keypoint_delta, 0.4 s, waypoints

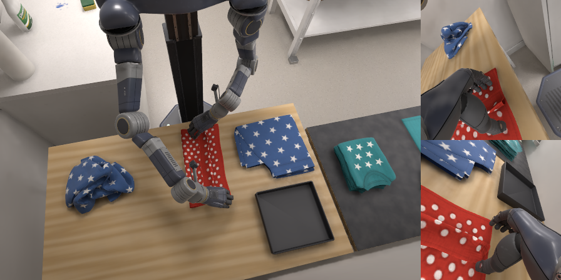R 36 1024 192, -1 100 0, 100 1 2, 78, tips 15 0 125, 21 93 125, 4 93 125, -12 93 122, -28 94 108. L -27 1024 505, 0 100 0, 95 0 31, 78, tips 15 0 124, 21 -93 125, 4 -94 126, -13 -94 121, -28 -94 108. Base. Camera 1852, 1 92 40, 100 -1 0

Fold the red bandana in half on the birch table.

R571509517508501499499499498t500499500i501499500m500500500r500500500l500501500 L570509516504500502496500499t500501500i500500500m500500500r500500500l500498500 B500500500
